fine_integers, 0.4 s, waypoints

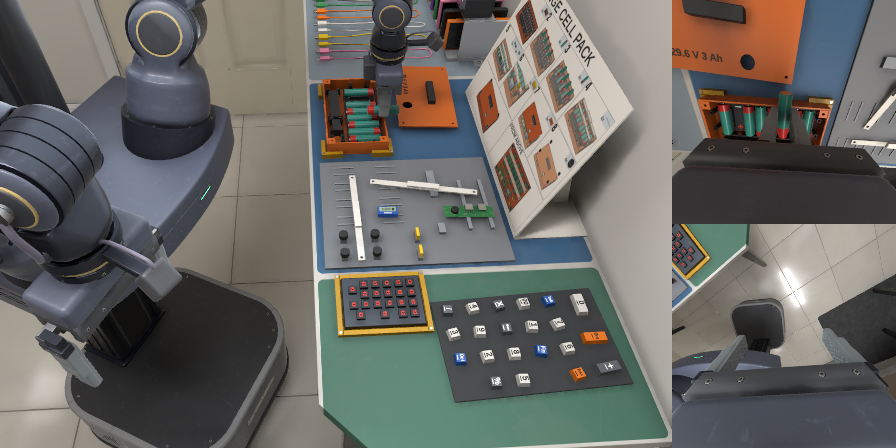R 327 -263 277, 0 0 -100, 0 -100 0, 110. L 364 430 61, -1 3 -100, 44 -90 -3, 17. Base. Camera 629 -432 777, -25 58 -77, 92 40 1
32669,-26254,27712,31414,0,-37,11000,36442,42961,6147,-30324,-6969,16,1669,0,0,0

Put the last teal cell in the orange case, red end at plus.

32675,-26255,27715,31406,-2,-37,11000,29141,48971,5865,-30558,-7249,24,0,-4,-9,-1
